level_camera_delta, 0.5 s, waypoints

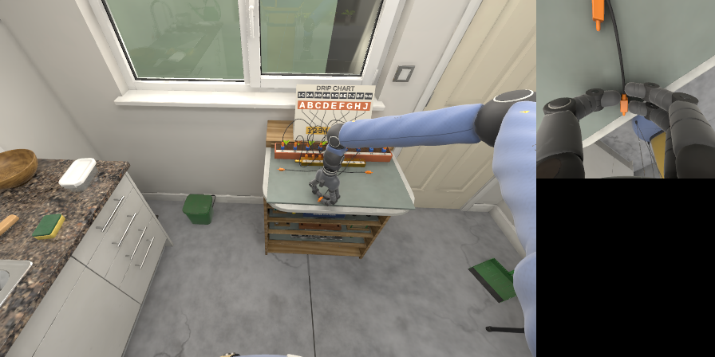R 251 854 671, 0 100 0, 70 0 -72, 8, tips 0 -19 159, 15 8 161, -15 15 160. Base. Camera 1712, 0 73 68, 100 0 0

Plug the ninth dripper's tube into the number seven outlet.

R501438499501500500492t500507497i500495498m500494498 B500500500
